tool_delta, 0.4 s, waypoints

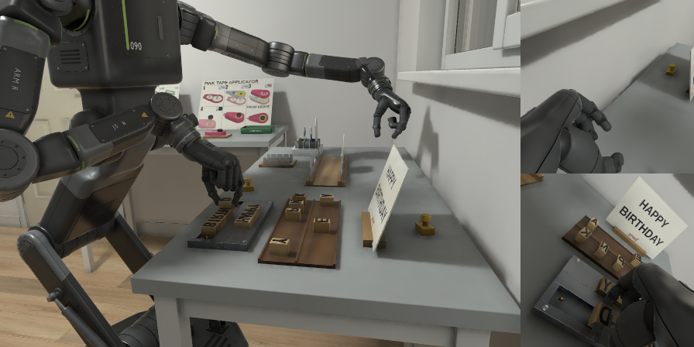R -83 250 763, 10 99 -3, 97 -10 -23, 13, tips 15 27 124, 16 65 125, 6 45 63, -10 43 56, -22 42 51. L 335 160 1003, -35 86 -37, -72 0 69, 19, tips 15 -23 124, 15 -70 125, 6 -44 75, -10 -40 66, -21 -39 60. Base. Camera 292, -1 25 97, 100 4 0

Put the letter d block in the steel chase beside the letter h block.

R499502503499501500487t501514497i502487496m500500500r500500500l501500500 L500500500500500500501t500500501i500500500m499500499r500500500l501500499 B500500500
